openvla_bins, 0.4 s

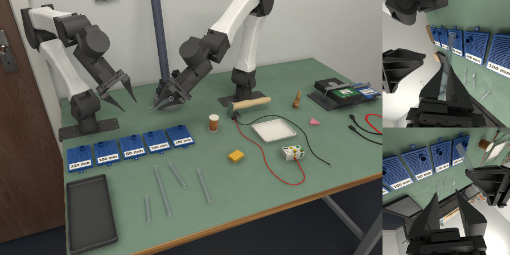R -186 -69 859, 59 76 28, 76 -63 12, 42. L -102 -67 901, -71 71 1, 68 67 30, 13. Camera 618, 2 -80 -60

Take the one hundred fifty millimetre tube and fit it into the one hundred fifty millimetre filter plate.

117 141 105 133 148 167 141 117 125 126 55 189 122 9
